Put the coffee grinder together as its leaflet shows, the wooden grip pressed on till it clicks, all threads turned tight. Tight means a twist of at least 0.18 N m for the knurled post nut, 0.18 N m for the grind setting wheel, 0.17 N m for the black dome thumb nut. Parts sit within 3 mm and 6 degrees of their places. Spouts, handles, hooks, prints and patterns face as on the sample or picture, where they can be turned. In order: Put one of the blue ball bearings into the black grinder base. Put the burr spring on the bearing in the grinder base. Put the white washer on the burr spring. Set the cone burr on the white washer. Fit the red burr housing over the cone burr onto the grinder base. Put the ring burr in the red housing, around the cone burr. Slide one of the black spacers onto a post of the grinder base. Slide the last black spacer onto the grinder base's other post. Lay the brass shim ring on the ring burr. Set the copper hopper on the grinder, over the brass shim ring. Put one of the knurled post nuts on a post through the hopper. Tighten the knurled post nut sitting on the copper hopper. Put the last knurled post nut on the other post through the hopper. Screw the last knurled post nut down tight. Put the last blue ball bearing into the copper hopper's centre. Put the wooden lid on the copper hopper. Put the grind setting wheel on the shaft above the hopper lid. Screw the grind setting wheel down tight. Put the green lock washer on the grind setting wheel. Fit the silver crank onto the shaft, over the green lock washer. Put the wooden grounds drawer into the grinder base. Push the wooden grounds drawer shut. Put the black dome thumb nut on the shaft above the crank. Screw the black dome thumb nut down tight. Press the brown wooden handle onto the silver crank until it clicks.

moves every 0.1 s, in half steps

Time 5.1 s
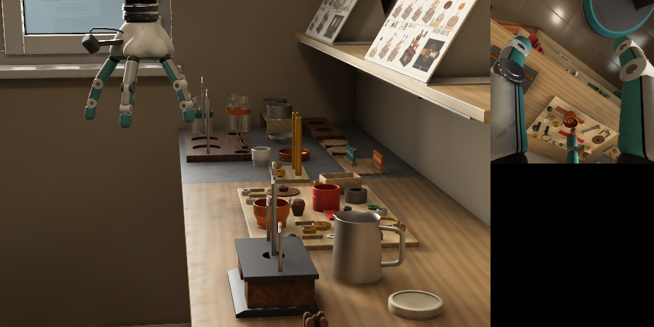C513 R457556585500600500521500598158t500410647i585472647m553573647r447573647l415472647e385421593

R497498497
B503502502
B509509506
B518518511
B528526517
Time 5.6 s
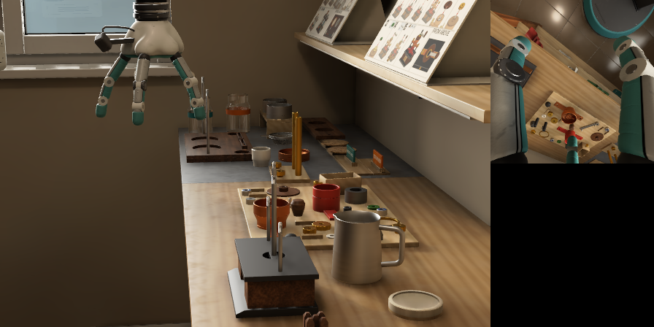C513 R463556591500600500519500598158t500410647i585472647m553573647r447573647l415472647e390421597

B535532522
R504502504 B540538525
B543542527
B545543528
B545543528
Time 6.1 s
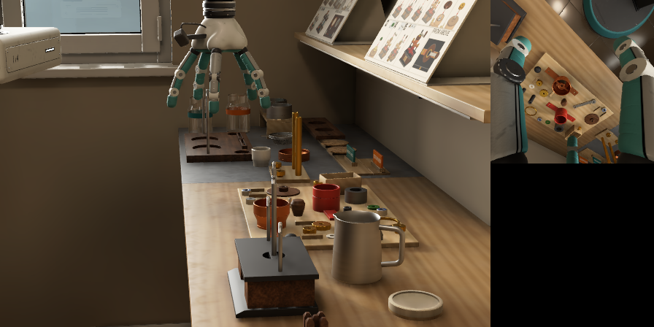C513 R491556623499600500509500600158t500410647i585472647m553573647r447573647l415472647e416421620

B542541527
B538537525
B533531521
B526524516
B517516511
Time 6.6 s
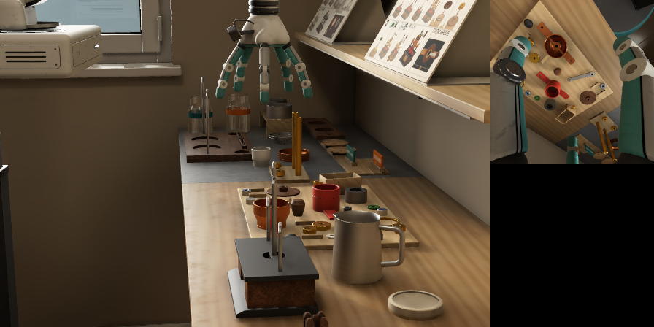C513 R510556650499600499501501600158t500410647i585472647m553573647r447573647l415472647e437421642

B508507505
hold
hold
hold
hold
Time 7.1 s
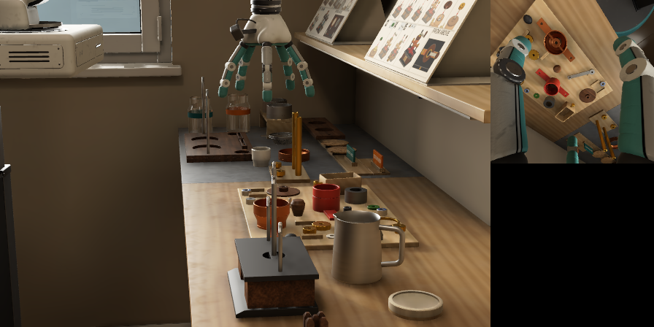C513 R510556651500600500500500600158t500410647i585472647m553573647r447573647l415472647e439421644

hold
hold
hold
hold
hold
